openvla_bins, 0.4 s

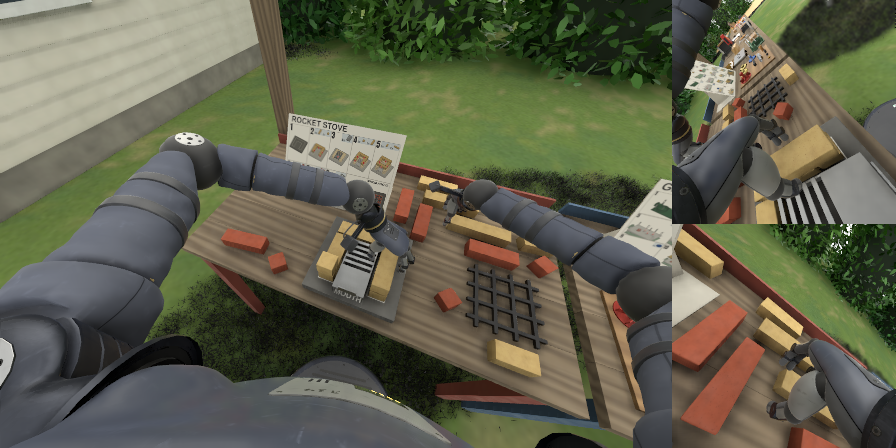R 374 -32 754, 0 61 79, 40 -73 56, 57, tips 15 11 124, 24 83 125, 6 83 125, -10 40 66, -21 39 59. L 136 102 603, -1 60 80, -93 -30 22, 61, tips 15 -8 125, 24 -85 126, 6 -85 126, -10 -40 65, -22 -39 58. Base. Camera 1466, 0 -60 -80

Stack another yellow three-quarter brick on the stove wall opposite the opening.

128 126 124 128 129 130 154 128 128 128 128 128 128 128 128 128 128 128 128 128 128 128 78 118 100 128 128 128 162 128 128 128 128 128 128 128 128 128 128 128 129 128 128 128 128 128 128
